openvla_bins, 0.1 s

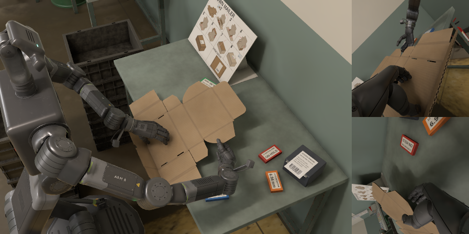R 187 109 1639, -33 -79 53, 50 33 80, 42, tips 15 18 125, 21 75 125, 4 75 125, -12 76 122, -27 78 109. L -82 108 1755, 40 48 78, -90 5 43, 73, tips 14 -2 124, 21 -89 125, 4 -91 125, -12 -91 122, -27 -91 108. Base. Camera 1415, -3 -65 -76

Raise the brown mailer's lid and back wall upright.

125 121 133 128 128 128 111 128 128 128 128 128 128 128 128 128 128 128 128 128 128 128 128 128 128 128 128 128 188 128 128 128 128 128 128 128 128 128 128 128 128 128 128 128 128 128 128
